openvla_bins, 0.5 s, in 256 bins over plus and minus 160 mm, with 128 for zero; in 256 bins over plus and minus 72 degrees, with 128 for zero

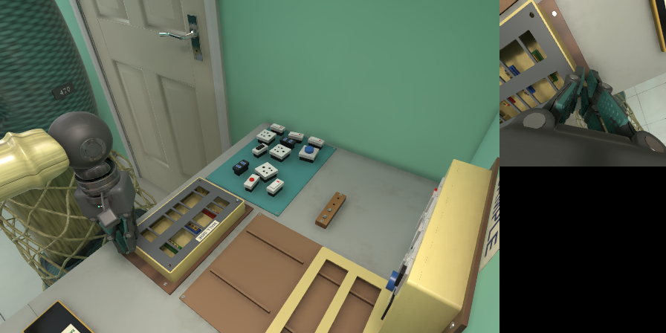R -244 141 601, 5 78 62, -99 12 -8, 7. Camera 1321, -4 -77 -64

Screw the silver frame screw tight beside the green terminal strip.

124 128 128 130 152 148 0
